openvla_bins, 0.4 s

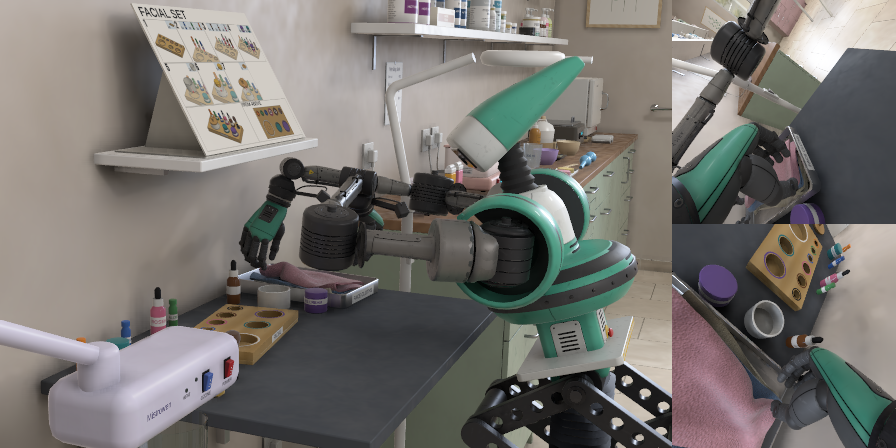R -160 83 2171, -9 80 59, -52 47 -72, 26, tips 15 26 124, 21 68 125, 4 67 125, -13 67 122, -27 70 109. L 54 71 2027, -26 89 36, -46 22 -86, 30, tips 15 -24 125, 21 -70 126, 4 -69 126, -13 -70 122, -28 -72 109. Base. Camera 1343, 2 -98 -18

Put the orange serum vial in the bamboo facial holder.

131 127 127 129 128 130 69 128 128 128 128 128 128 128 128 128 128 128 128 128 128 128 125 127 119 127 120 124 81 128 128 128 128 128 128 128 128 128 128 128 128 128 128 128 128 128 128
